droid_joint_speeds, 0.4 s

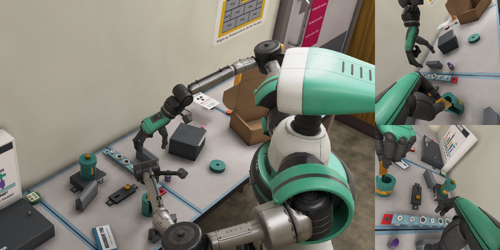R joints 69 93 -89 120 74 -35 9, 401 -341 123, -1 0 -100, 92 38 -1, 70, tips 15 4 124, 24 89 125, 7 90 126, -10 40 66, -22 39 59. L joints 75 20 -93 94 86 -42 -17, 387 -135 120, 0 -9 -100, -6 99 -9, 0, tips 16 -39 124, 16 -54 126, 6 -45 63, -10 -43 56, -22 -42 51. Torso joints 410. Base. Camera 345 1024 1220, -3 -81 -58, -100 -3 9

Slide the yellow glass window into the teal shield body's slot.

[0.00, 0.00, 0.00, 0.00, 0.00, 0.00, 0.00, 0.27, 0.000, 0.000, 0.000, 0.000, 0.000, 0.000, 0.000, 0.000, 0.000, 0.000, 0.000, 0.000, 0.000, 0.000, 0.000, 0.03, 0.03, -0.05, 0.11, -0.28, 0.05, 0.44, 1.00, 0.000, 0.000, 0.000, 0.000, 0.000, 0.000, 0.000, 0.000, 0.000, 0.000, 0.000, 0.000, 0.000, 0.000, 0.000, 0.000, 0.000, 0.000, 0.000]
